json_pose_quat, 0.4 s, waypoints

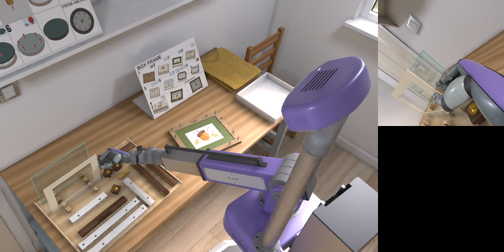R 670 436 110, -20 98 0, 98 20 2, 13, tips 15 34 122, 21 62 123, 4 62 123, -12 62 120, -27 64 108. Base. Camera -267 744 1390, 52 -44 -73, -59 -80 6
{"arm": {"position": [0.670, 0.436, 0.110], "rotation": [0.543, -0.442, -0.551, -0.453], "gripper": 0.013, "thumb": [0.015, 0.034, 0.122], "index": [0.021, 0.062, 0.123], "middle": [0.004, 0.062, 0.123], "ring": [-0.012, 0.062, 0.120], "little": [-0.027, 0.064, 0.108]}, "base": [0.000, 0.000, 0.000]}

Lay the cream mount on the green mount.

{"arm": {"position": [0.666, 0.454, 0.110], "thumb": [0.015, 0.033, 0.122], "index": [0.021, 0.062, 0.122], "middle": [0.004, 0.061, 0.123], "little": [-0.027, 0.065, 0.108]}}
